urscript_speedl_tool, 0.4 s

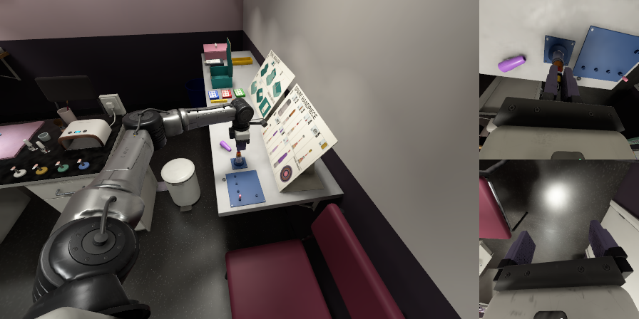R 443 641 -357, 0 100 0, 43 0 -90, 94. L 5 552 613, 0 100 0, 17 0 -99, 10. Base. Head 65 46. Camera 662, 0 72 69, 100 0 0

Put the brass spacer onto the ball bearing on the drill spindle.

speedl(in_tool([0.000, 0.000, 0.000, 0.00, 0.00, 0.00]), a=5) # right
rq_move(0) # right
speedl(in_tool([0.000, 0.000, 0.011, 0.00, 0.00, 0.00]), a=5) # left
rq_move(173) # left
set_base([0.000, 0.000, 0.000])
set_head([0.00, 0.00])
